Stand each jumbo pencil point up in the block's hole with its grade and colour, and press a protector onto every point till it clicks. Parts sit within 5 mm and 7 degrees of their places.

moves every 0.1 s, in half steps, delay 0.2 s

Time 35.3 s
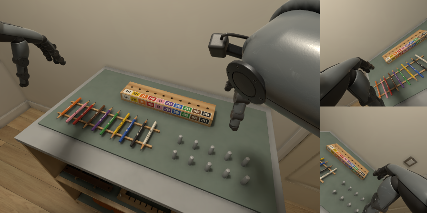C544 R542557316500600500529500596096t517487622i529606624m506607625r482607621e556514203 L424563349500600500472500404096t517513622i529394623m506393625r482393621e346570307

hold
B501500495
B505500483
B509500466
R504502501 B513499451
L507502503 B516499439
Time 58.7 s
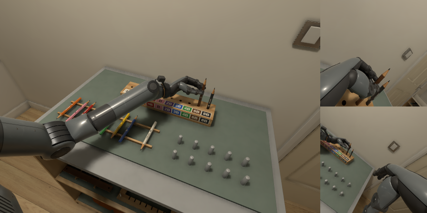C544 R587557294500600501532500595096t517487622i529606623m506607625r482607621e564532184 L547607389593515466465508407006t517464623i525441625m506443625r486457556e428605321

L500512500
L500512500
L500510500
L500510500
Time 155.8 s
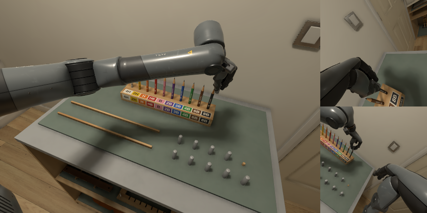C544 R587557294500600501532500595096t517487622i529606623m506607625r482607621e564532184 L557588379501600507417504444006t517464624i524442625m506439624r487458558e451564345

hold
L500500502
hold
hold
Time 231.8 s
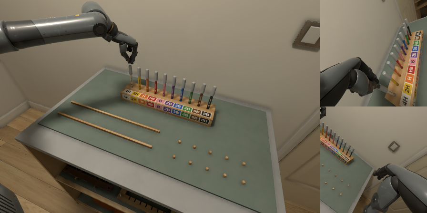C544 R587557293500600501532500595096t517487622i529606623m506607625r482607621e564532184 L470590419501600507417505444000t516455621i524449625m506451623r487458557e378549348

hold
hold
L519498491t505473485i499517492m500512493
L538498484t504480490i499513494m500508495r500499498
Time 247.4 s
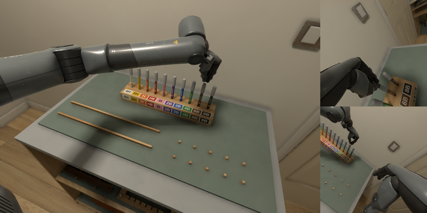C544 R587557293500600501532500595096t517487622i529606623m506607625r482607621e564532184 L549591389501600506417504444000t515458622i524448625m506448625r487459560e441560351

L500528500
L498530500e494506501
L496528503t501494498i500505498m500504498r500500501
L495538505t503481492i499513495m500511494
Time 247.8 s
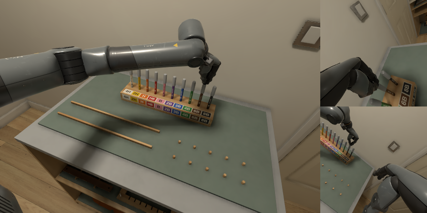C544 R587557293500600501532500595096t517487622i529606623m506607625r482607621e564532184 L549594389501600507417505444000t515457622i524448625m506448625r487459561e441561351

L495546505t506470484i498519491m500517490r500500499
L497546505t506469484i498520491r500500497
L499544504
L501526504t507469483i498520490r500499497
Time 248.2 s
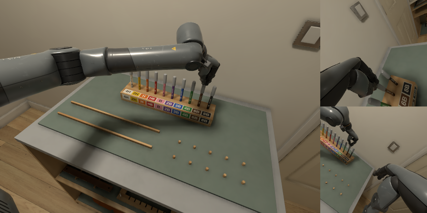C544 R586556292500600501532499595096t517487622i529606623m506607625r482607621e564532184 L549594389503600508417507444000t515456621i524449625m506448624r487459561e440561351

L500506502
L500490502
L504476499r500499499
L519476491t507472484
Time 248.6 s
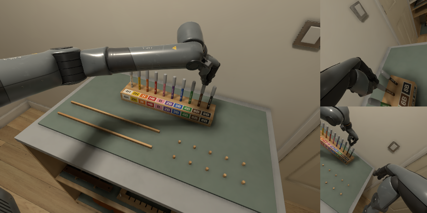C544 R587557293500600501532500595096t517487622i529606623m506607625r482607621e564532184 L549594389501600507417505444000t515454621i524448625m506450624r487458557e441560351

L534486483t507472484i499518491m500516490
L544500481
L544506485
L527516492
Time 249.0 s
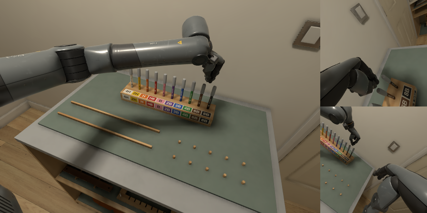C544 R587557293500600501532499595096t517487622i529606623m506607625r482607621e564532184 L554590387501600506417504444000t515453621i524450625m506450624r486457557e447558349

L508524497
L496528501t506475486i499516492m500514491r500500499
L494532503t504482491i499512494m500510494r500499498
L495544505t503490495i499508496m500507496r500499498
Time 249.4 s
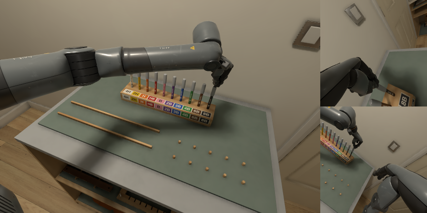C544 R587557293500600501532500595096t517487622i529606623m506607625r482607621e564532184 L559593385501600507417505444000t515453621i524449625m506449624r486457557e451559347

L497552507t504481489i499514494m500512493
L497552509t505476484i499518491m500516490r500500501
L495548509t505477485
L497530507t505477486
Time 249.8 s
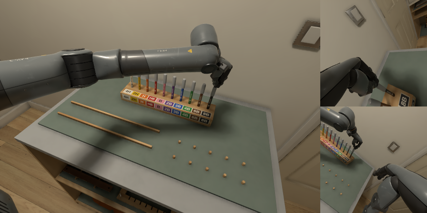C544 R586556292500600501532499595096t517487622i529606623m506607625r482607621e564532184 L559594385503600508417507444000t515451619i524447625m506447625r486456555e450560346

L499510504i498520492
L500492502t506476487i498520492m500517491r500501500e501486504
L500478502i499518491
L498478498t506474486
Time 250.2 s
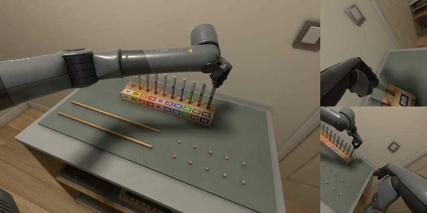C544 R587557293500600501532499595096t517487622i529606623m506607625r482607621e564532184 L559594385501600507417505444000t515452619i524449625m506448624r486456556e450559347

L497490496t507473486i499517491m500516490
hold
hold
Lt507474485
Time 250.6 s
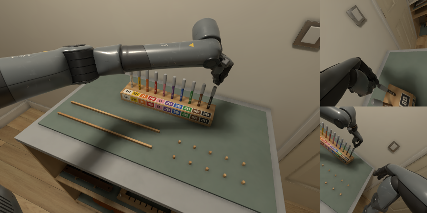C544 R587557293500600501532499595096t517487622i529606623m506607625r482607621e564532184 L558590385501600506417505444000t515452620i524450624m506449624r486457556e451557347

hold
Lt506475485i499517491m500516490
L498492500t504484491i499509496m500508494r500501502
L498482500t502508500i501490501m500490500r500502506
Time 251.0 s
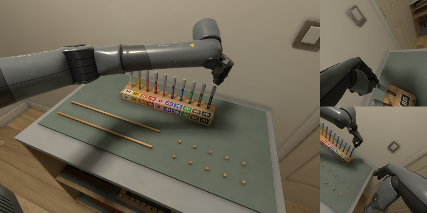C544 R587557294500600501532500595096t517487622i529606623m506607625r482607621e564532184 L559591385501600506417504444000t515452620i524449624m506449624r486457556e451557347

L491470491t499530503i502475502m500477502r500501507
L481462481t498533503i502474501m500479502r500500507
L463456469t500528502m500481501r500501505
L449456455t501513500i501492499r500501504
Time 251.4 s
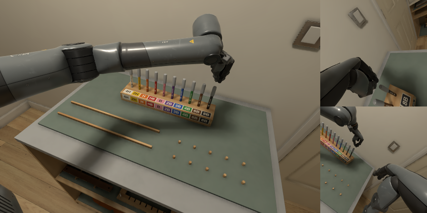C544 R587557294500600501532500595096t517487622i529606623m506607625r482607621e564532184 L557586384501600506417505444015t515466622i525434626m506434626r487459562e448556349

L437458443
L432462438500500502500m500499499e439498522
L434468441
L441474448t501499501i500501500
